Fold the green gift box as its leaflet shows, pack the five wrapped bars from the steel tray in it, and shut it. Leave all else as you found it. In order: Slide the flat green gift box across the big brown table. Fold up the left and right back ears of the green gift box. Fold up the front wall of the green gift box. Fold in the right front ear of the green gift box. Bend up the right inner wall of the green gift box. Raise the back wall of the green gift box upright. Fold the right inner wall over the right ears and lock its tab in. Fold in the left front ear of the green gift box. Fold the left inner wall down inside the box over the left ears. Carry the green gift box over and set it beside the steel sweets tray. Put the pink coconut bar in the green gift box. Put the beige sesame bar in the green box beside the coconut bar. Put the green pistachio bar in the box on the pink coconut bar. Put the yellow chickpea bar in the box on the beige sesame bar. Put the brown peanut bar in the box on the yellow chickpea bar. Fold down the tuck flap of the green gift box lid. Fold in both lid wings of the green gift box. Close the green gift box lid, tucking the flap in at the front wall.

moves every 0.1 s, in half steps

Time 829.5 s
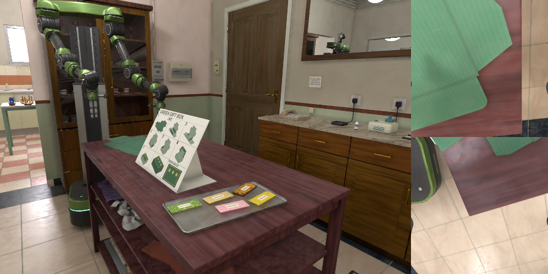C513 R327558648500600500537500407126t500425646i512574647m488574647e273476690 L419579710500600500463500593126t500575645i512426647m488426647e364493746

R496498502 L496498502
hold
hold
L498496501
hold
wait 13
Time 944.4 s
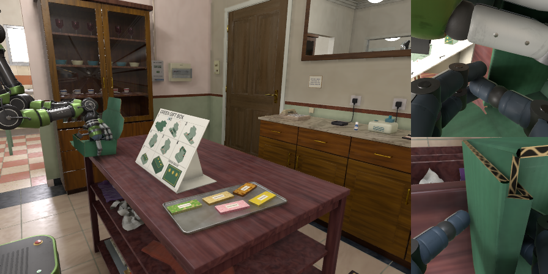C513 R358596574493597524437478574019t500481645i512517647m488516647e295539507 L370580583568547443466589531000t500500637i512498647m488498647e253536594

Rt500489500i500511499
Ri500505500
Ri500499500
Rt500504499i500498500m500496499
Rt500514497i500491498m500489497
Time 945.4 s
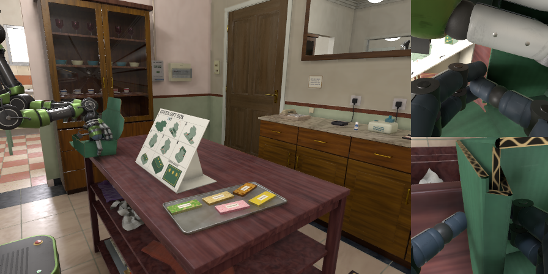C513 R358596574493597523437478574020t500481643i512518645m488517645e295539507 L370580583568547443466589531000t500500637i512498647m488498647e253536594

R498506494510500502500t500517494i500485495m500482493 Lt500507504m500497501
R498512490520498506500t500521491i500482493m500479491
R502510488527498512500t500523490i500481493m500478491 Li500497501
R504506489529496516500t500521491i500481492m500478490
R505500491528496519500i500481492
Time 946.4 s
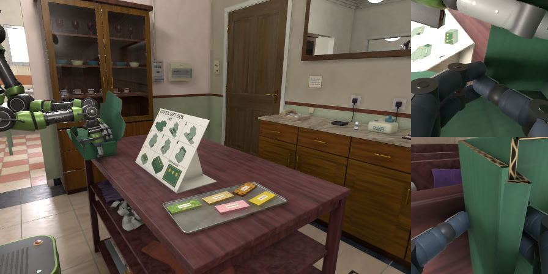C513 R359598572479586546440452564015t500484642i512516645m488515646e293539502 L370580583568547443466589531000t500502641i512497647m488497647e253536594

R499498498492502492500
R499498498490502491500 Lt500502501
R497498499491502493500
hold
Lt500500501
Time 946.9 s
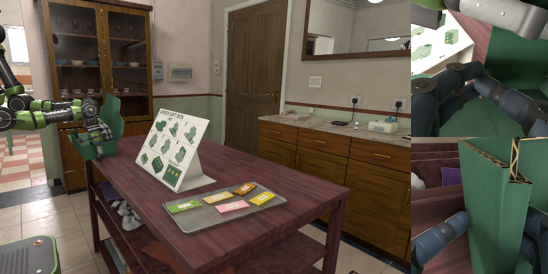C513 R359598571484590540438459567015t500484642i512516645m488515646e293539502 L370580583568547443466589531000t500504642i512496647m488496647e253536594

Li500502499m500502499
hold
hold
R496500502496502495500t500509497i500490496m500488495 L498484501
R493502505489502490500t500500501i500499500m500499500 L498472501
R492502508483504486500t500501500i500499500m500499500 L498472501
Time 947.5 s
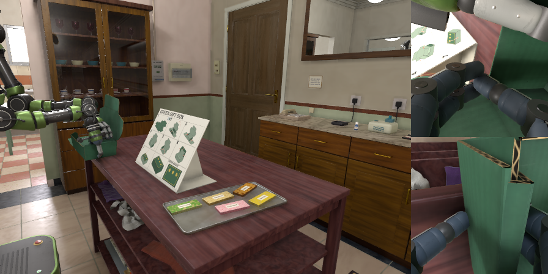C513 R359598572488592537437464569018t500483643i512518646m488517647e293539502 L370577583568547443466588531000t500503643i512496647m488496647e253536594

R491502508480504485500t500501500i500499500m500498500
Ri500497499m500497499
Rt500502499
R498504501497500499500m500496499
Rt500503499i500496499
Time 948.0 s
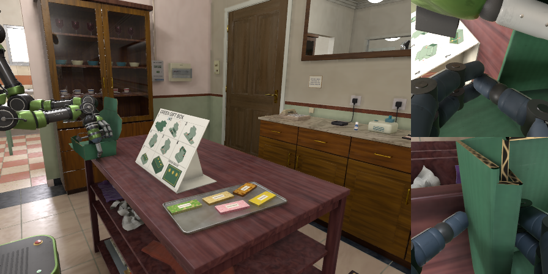C513 R358598572494595530437473572019t500482643i512518646m488518647e293539504 L370576583568547443466588531000t500503643i512496647m488496647e254536594

Ri500496498m500495498
Rt500504499
Ri500495498m500495498
Rt500497502i500500501m500498499 Li500503499m500503499
R497502499t500503500i500496499m500493498
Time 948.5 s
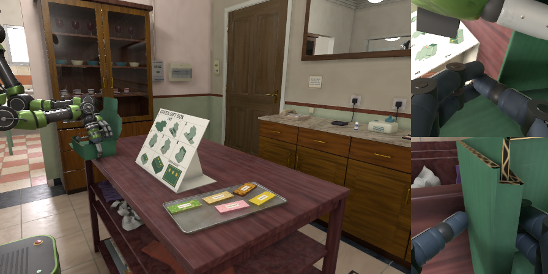C513 R358598572494595530436473572020t500481643i512518646m488517646e294539504 L370576583568547443466589531000t500503643i512496647m488496647e254536594

R500502496t500512496i500488496m500486495
R501502493t500522489i500481492m500479491
R501502493t500522489i500482492
R500500496t500521490i500483493m500481492
Rt500517493i500488496m500485494
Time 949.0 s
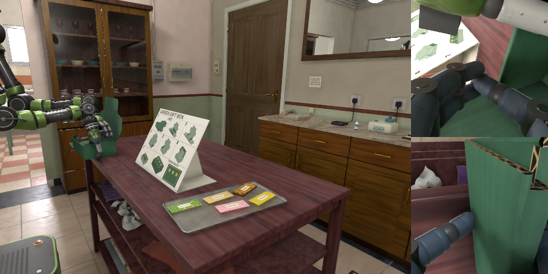C513 R359599572493595530437473572004t500489641i512510643m488509644e293539504 L370576583568547443466588531000t500503643i512496647m488496647e254536594

R499498498
Rt500517492i500487495
Rt500518491i500485494m500483493
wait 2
L498506494500502500500
L497516493
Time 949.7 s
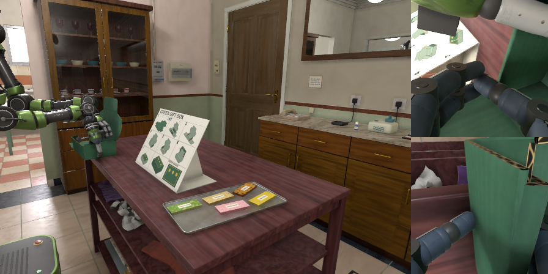C513 R359599572493595530437473572004t500489642i512510644m488509645e293539504 L370577583567547443466589531000t500503643i512496647m488496647e254536594

R497498499497500497500 L497522493
R498498501493502494500 L496522495500502500500
R496500502490502491500 L497520497
R496500502489502490500 L497518499i500503499
R496500502489502490500t500520490m500483492 L498516501
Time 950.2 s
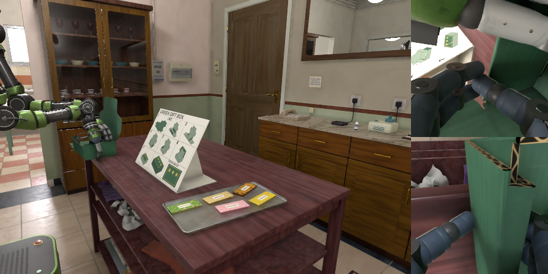C513 R359599572498597524436480574004t500488642i512509644m488509645e293539504 L370581582567546442466589532000t500501641i512496648m488496647e254536594

R498500501489502490500 L500518500t500493496i500510495m500510495
R498498501491502493500 Lt500486491i500518490m500518490
Lt500483488i500522487m500522487
Lt500484490i500523488m500522488
hold
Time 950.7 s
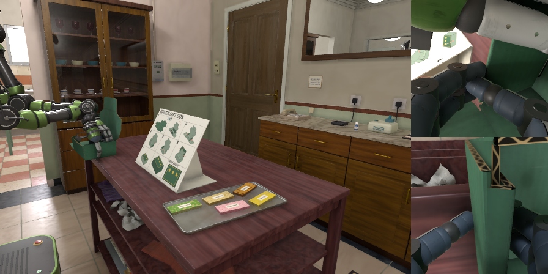C513 R359599572502598519436486576003t500488642i512509644m488508645e294539506 L370582582567546442467589532000t500496639i512498646m488497646e254536594

hold
Li500521488
L494502502
L493490503t500485491
L492484506
L491484508t500484491m500520488
L491492508t500491496i500512493m500512493
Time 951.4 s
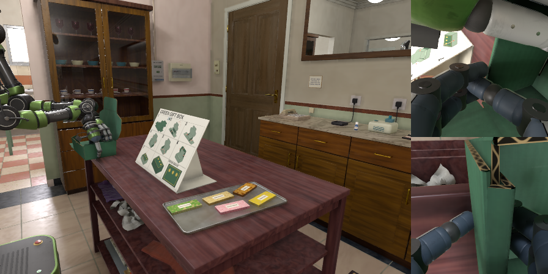C513 R359599572502598519436486576003t500488642i512509644m488508645e294539506 L370580583567547442466588532000t500497640i512499646m488499646e253536594

L493504505t500493497i500510494m500510494
R497500499499500498500 L496514502t500495498i500508495m500508495
R497500499496502495500 L498520501t500494498i500510495m500510495
R498502501493502494500t500521488i500486494m500484493 L498522501t500493497i500511494m500511494
R498502501491502493500 L497524499t500491495i500515493m500514493
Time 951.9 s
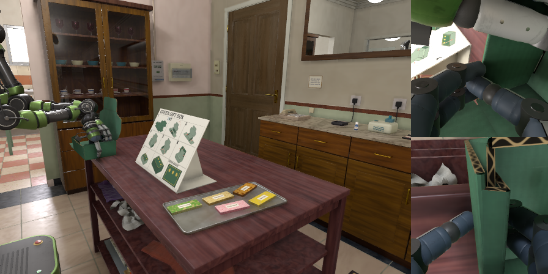C513 R359599572504598518436489576003t500488642i512509644m488508645e294539506 L369582584567546442466589532000t500496640i512497647m488497646e253536595

R498502501491502493500 L499526498t500498498i500511495m500509495
L499528498t500504502i500506498m500505498
R498502501494500496500 Lt500509503i500504499m500503499
R498502501497500499500 Lt500508504i500505499m500504499
hold
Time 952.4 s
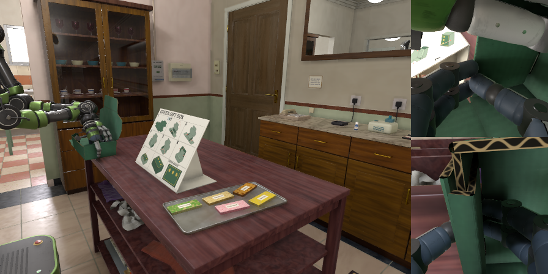C513 R359599572508599513437495577003t500488642i512508644m488508644e294539507 L369584584567545441467589531000t500501642i512489649m488489649e253536595

Ri500488495m500486494 Lt500499500i500513496m500512495
L501516497t500496498i500515495m500514494
Lt500495498i500516495m500515494
Rt500520489i500490496m500488495 Lt500496498i500516494
Rt500515493i500494499m500493498 Lt500496499i500517494m500516493
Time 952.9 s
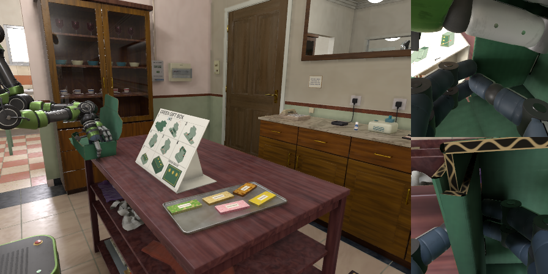C513 R359599572508599513437495577004t500488642i512508644m488508644e294539507 L369584584567545441468589531000t500499641i512489649m488489650e253536595

Rt500510495i500498500m500496499 L499516498502498504500t500496499i500518494m500517493
Rt500508497i500500501m500499501 Lt500496499i500518493m500517492
R498502501t500506498i500501501m500500501 Lt500496498i500518493m500518492
Rt500505498i500502501m500501501 Lt500502501i500514495m500513494
Rt500504499i500503501m500501501 L499518498t500506503i500510497m500509496
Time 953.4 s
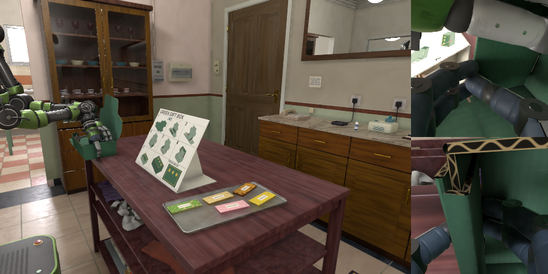C513 R359599572508599513437495577006t500486643i512510645m488509646e294539507 L369584584567544441468590531000t500496641i512490648m488490649e253536595

Rt500503499
Rt500502500
Ri500500501m500501500 Lt500492496i500520493m500519492
Lt500487492i500523490m500523489
Rm500499500 Lt500487492i500524489m500523489
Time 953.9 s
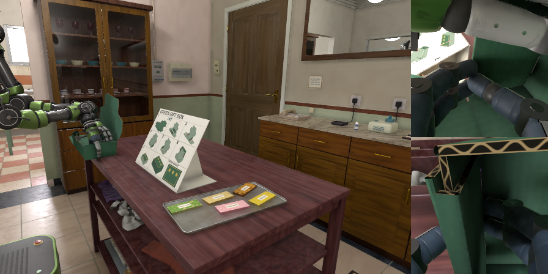C513 R359599572508599513437495577008t500486644i512511645m488510647e294539507 L369584584567544441468590531000t500498642i512489649m488489649e253536595

Rm500496498 Lt500495497i500520491m500520491
Rm500496499 Lt500502501i500515494m500514494
Rm500497499 Lt500508504i500509497m500509497
Rm500499500
hold
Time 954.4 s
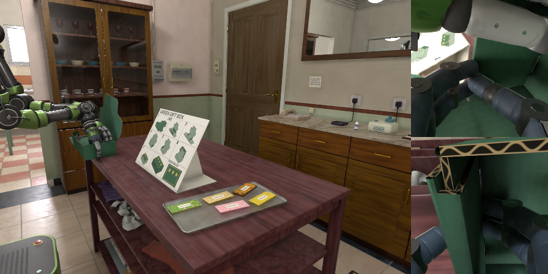C513 R359599572508599513437495577007t500485644i512511646m488509646e295539508 L369584584567545441468590531000t500500643i512490649m488489649e253536595

Lt500496498i500516494m500515493
Lt500485491i500524489m500523488
L496518502t500481487i500528486m500528485
L493524505t500485490i500528486
L490530507t500492495i500523489m500522489
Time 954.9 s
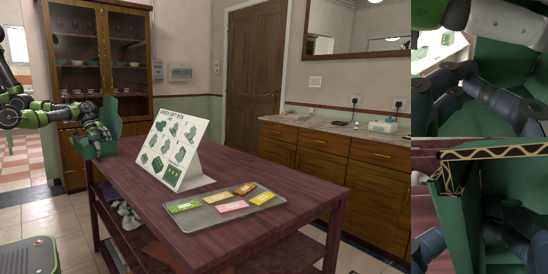C513 R359599572508599513437495577007t500485644i512510646m488509646e295539508 L369584584568544441468590531000t500493639i512489649m488496646e253536595

Ri500499500 L488532507t500499500i500521492m500512495
Lt500505503i500517494m500506498
R499502498 Lt500510505i500516495m500502500
hold
Lt500507503
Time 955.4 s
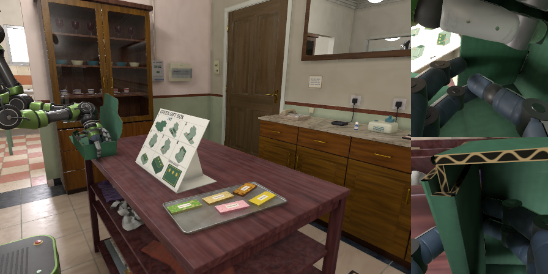C513 R359599572508599513437495577007t500485644i512510646m488509646e294539507 L368587586567544441468590530000t500498641i512478652m488496647e252536595

Lm500501499
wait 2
Lt500505502
hold
Ri500501500 Lm500500499
Rt500502499m500499500 L497508499t500508503i500519494m500496501
Rt500501500i500500501m500499500 L497498499t500523505i500504496m500481503
Rt500498500i500501500m500501500 L498488501t500537504i500483496m500464503
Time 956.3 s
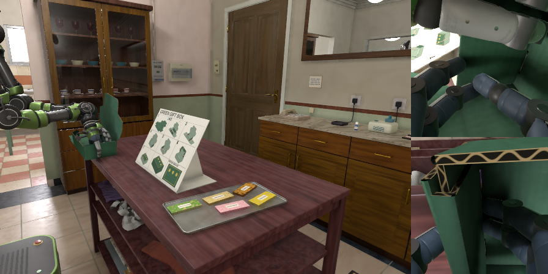C513 R359599572508599513437495577008t500485644i512511645m488509646e294539507 L368587586567545441467589530000t500503642i512478652m488495647e252536595

Rt500497500i500503500m500503500 L497480499t500536501i500476495m500464500
R497500499501500502500t500495500i500505500m500505500 L499472498t500529499i500474496
R497494499505500507500t500492501i500510501m500511500 L496468500i500485497m500484497
R496488502509500511500t500484501i500519501m500519500 L493464503i500495499
R498486501513500514500t500477501i500524501m500525500 L491460508t500502500m500496499
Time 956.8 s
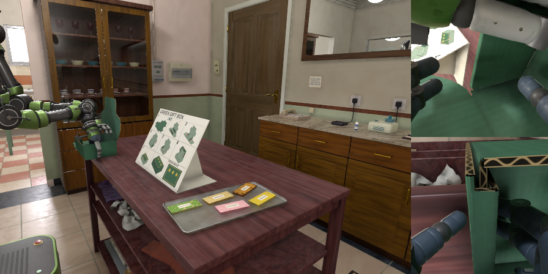C513 R359599572504599515437491577026t500476645i512520646m488519647e294539507 L367581586567546442466589531075t500547645i512454646m488455647e251536595

R496486502513498514500t500475500i500525500m500526500 L485454515
R496488502513498514500t500484500 L477446523
R497488503509498511500 L464442527
R497488503504500505500 L446444530502500504500m500501499
R497492503497502497500i500502500 L423454533503498507500t500499500
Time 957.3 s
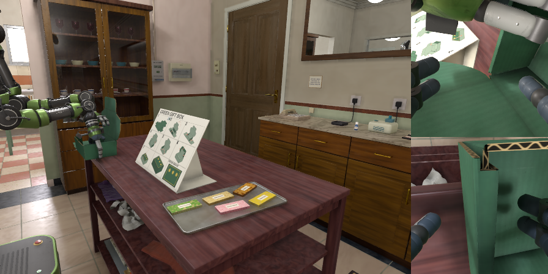C513 R358596573495597523437480575074t500454645i512544646m488544647e295539506 L363571590567547442466589532076t500547645i512454647m488454647e247537595

R497496508493502494500 L401468534505496511500
R498498510491502493500 L386480534504496514500
R499500513491500493500 L379486533505496515500
R499500513490500491500 L377490534505496515500
R499500513492502491500 L377492534506494515500
